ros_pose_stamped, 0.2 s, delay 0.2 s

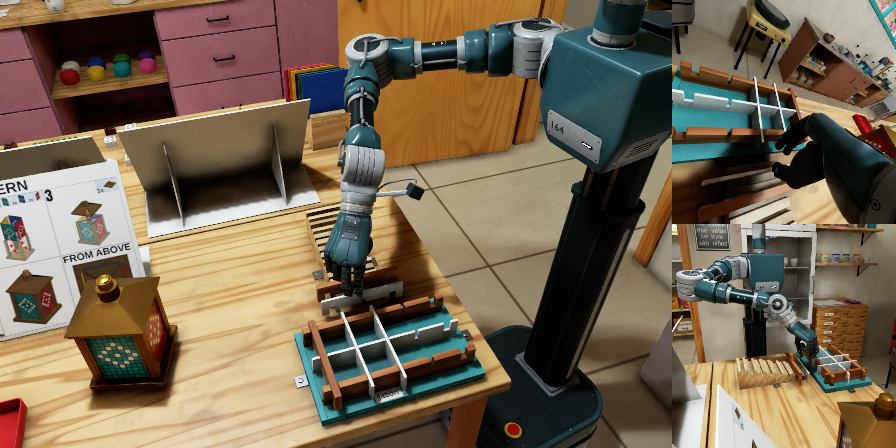R 563 -4 88, 0 3 -100, 69 73 2, 17, tips 15 31 124, 23 63 126, 6 63 125, -10 40 66, -21 39 59. Base. Camera 905 638 849, -33 -69 -64, -89 45 -3
pose: {position: {x: 0.5626, y: -0.0039, z: 0.0884}, orientation: {x: -0.370, y: -0.929, z: -0.012, w: 0.006}}
gripper: {position: 0.0172}
thumb: {thumb_x: 0.0148, thumb_y: 0.0306, thumb_z: 0.1241}
index: {index_x: 0.0235, index_y: 0.0629, index_z: 0.1257}
middle: {middle_x: 0.0062, middle_y: 0.0626, middle_z: 0.1251}
ring: {ring_x: -0.0102, ring_y: 0.0402, ring_z: 0.0659}
little: {little_x: -0.0215, little_y: 0.0386, little_z: 0.0595}
base: {forward: 0.0000, left: 0.0000, turn_left: 0.000}

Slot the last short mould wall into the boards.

pose: {position: {x: 0.5645, y: -0.0394, z: 0.0837}, orientation: {x: -0.162, y: -0.987, z: -0.002, w: 0.003}}
gripper: {position: 0.0170}
thumb: {thumb_x: 0.0148, thumb_y: 0.0311, thumb_z: 0.1242}
index: {index_x: 0.0235, index_y: 0.0630, index_z: 0.1256}
middle: {middle_x: 0.0061, middle_y: 0.0624, middle_z: 0.1251}
little: {little_x: -0.0209, little_y: 0.0385, little_z: 0.0590}
base: {forward: 0.0000, left: -0.0001, turn_left: 0.000}
